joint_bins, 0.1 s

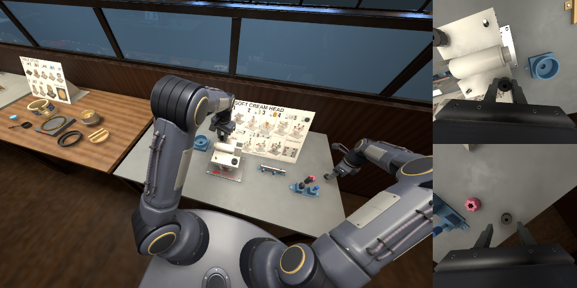R joints 27 48 -2 69 -20 55 -70, 531 -462 59, 0 0 -100, 79 -61 0, 52. L joints -36 44 -35 87 5 58 165, 515 127 171, -1 0 -100, 36 93 0, 28. Torso joints 516. Base. Camera 45 20 742, 58 17 -79, 28 -96 0

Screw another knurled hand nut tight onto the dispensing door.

128 133 128 126 128 125 129 121 133 124 138 130 118 125 93 36 128 128 128 128
